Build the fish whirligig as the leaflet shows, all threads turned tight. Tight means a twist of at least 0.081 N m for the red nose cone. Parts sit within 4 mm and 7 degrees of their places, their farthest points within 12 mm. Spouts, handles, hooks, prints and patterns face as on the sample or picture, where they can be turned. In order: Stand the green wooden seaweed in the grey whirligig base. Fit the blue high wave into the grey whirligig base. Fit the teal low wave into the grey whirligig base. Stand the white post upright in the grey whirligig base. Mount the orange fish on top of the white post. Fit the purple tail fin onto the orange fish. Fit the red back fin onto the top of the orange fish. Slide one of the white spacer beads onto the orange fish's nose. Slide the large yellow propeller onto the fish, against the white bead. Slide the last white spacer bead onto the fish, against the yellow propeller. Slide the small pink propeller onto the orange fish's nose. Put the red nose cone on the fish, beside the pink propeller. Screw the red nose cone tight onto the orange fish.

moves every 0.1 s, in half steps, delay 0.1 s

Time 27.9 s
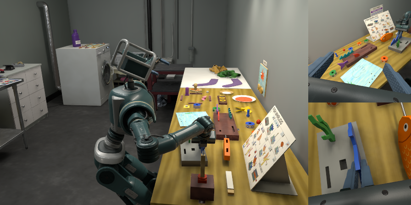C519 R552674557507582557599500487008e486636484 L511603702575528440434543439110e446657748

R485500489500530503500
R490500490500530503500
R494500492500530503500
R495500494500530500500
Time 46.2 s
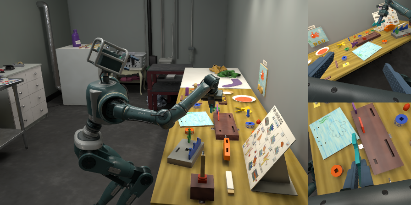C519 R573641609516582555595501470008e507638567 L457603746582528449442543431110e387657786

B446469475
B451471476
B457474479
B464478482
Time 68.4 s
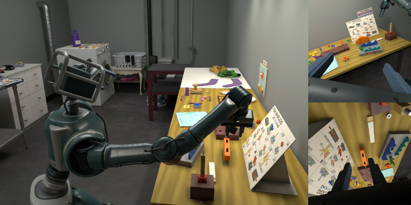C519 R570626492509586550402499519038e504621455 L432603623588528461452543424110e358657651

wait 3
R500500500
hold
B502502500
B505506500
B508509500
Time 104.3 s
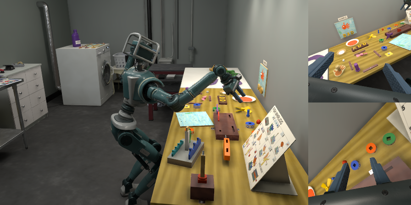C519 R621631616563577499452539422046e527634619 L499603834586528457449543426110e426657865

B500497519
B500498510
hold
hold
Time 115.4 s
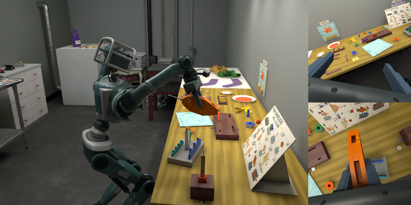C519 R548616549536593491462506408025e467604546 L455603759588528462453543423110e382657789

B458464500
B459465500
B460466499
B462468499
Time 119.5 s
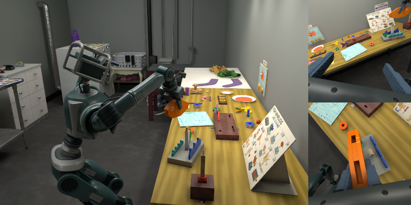C519 R522620560527586543580505440025e452602494 L427603705588528461452543424110e352657733

R501530536505476491500
R501530523503484495500
R500528513502490496500
R499522506
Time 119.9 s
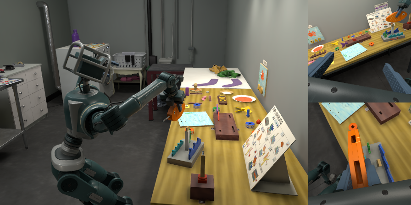C519 R522627568524583550589501455025e455606493 L427603705588528461452543424110e352657733

R501516502
R500508500500500500500
hold
hold
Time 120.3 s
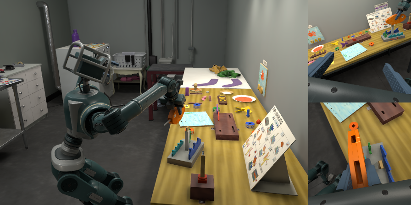C519 R522631569524583551590500457025e455608492 L427603705588528461452543424110e352657733

R503498497
R509498495
R516500492
R522502489
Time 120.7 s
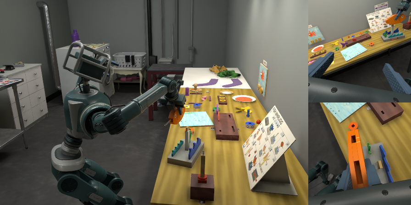C519 R523631568524583551590500457025e456608493 L427603705588528461452543424110e352657733

R528502484502500499500
R533502483
R533504483
R530506486
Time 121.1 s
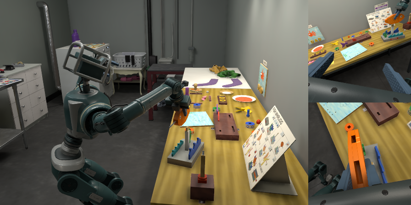C519 R529632565524582552591500458025e457607494 L427603705588528461452543424110e352657733

R522506489503500500500
R516506492
R509506495
R504504499
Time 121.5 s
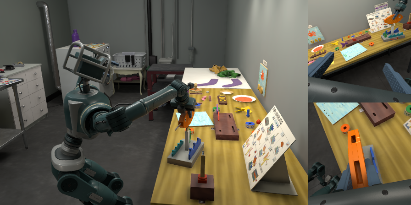C519 R534634563524581553591501458025e459607495 L427603705588528461452543424110e352657733

hold
hold
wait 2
R499502498
R499506498
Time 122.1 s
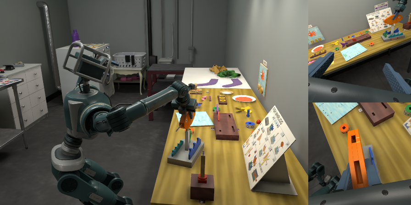C519 R535634563524582553591501458025e460607495 L427603705588528461452543424110e352657733

R500508500
R500508500
R498510501
R498510501
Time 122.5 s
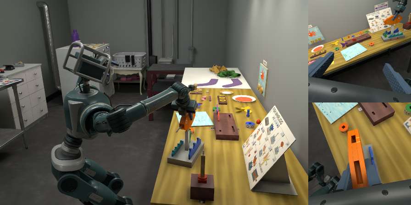C519 R535636562524582553591501458025e459608494 L427603705588528461452543424110e352657733

R500498500
hold
hold
hold
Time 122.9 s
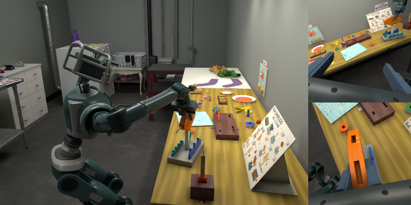C519 R535636563524582553591501458025e459608494 L427603705588528461452543424110e352657733

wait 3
R500502500
R498504501
R498510501
R501514502498500501500
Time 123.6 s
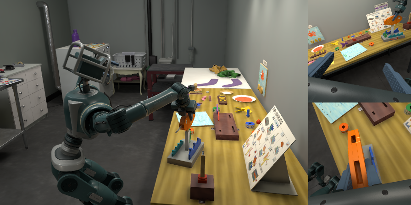C519 R535636563524581553591500458025e459608494 L427603705588528461452543424110e352657733

R500518500
R500522500
R500526500497500503500
R500528500
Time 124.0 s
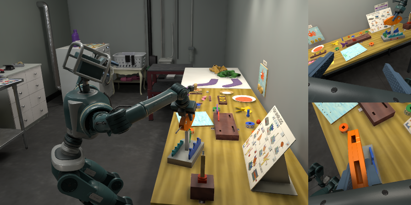C519 R535637563525581553591500457025e459609494 L427603705588528461452543424110e352657733

R500528500
R500530500
hold
hold
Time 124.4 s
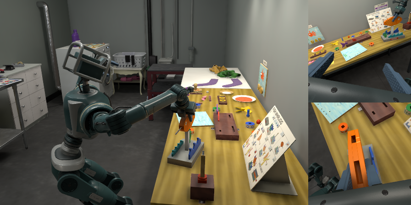C519 R535638563526581553590499457025e459610494 L427603705588528461452543424110e352657733

hold
R500524500
R500530500
R500534500
R500534500
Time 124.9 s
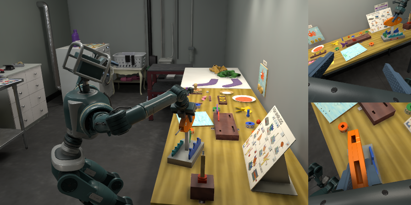C519 R535639563526581553590499457025e459610493 L427603705588528461452543424110e352657733

R500534500
R500534500
R500534500
R500536500
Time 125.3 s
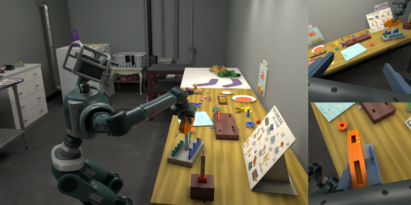C519 R535641563526581552590499457025e459611493 L426603705588528461452543424110e352657733

R500538500
hold
R504502499498500501500
hold
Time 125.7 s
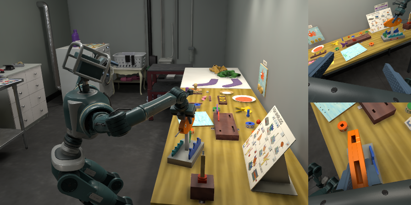C519 R534641563526581552590499457025e459612493 L426603705588528461452543424110e352657733

R503502500498500501500
hold
hold
hold
R500500500500500503500
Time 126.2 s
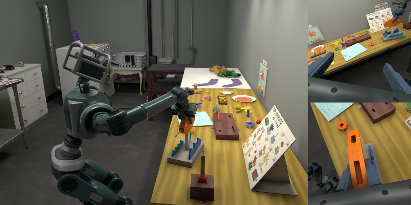C519 R535641563525582552590499457025e459611493 L427603705588528461452543424110e352657733

R500496500
R498494501498500501500
hold
hold
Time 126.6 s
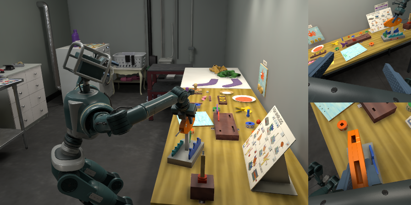C519 R535641563524582551590500457025e460610494 L427603705588528461452543424110e352657733

hold
R500502500
R500508500
R499510498
hold
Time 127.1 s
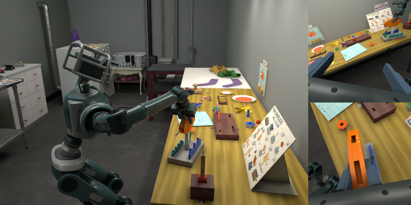C519 R535641563525582551590499457025e460610494 L427602705588528461452543424110e352657733

R500506500
R500504500
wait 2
R500504500498500501521
hold
